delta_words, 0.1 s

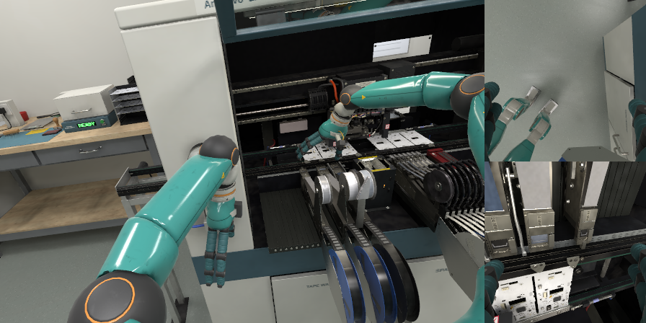R 207 470 848, -34 90 27, -94 -31 -15, 126, tips 0 -73 146, 12 74 147, -12 74 147. L -104 457 432, -13 99 -9, 16 11 98, 126, tips 0 75 146, 12 -74 147, -12 -74 147. Camera 574, -7 48 88, 99 14 0

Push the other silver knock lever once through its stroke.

R left 19 up 3 tipaway 0t500498500i500500500m500500500 L right 0t500499500
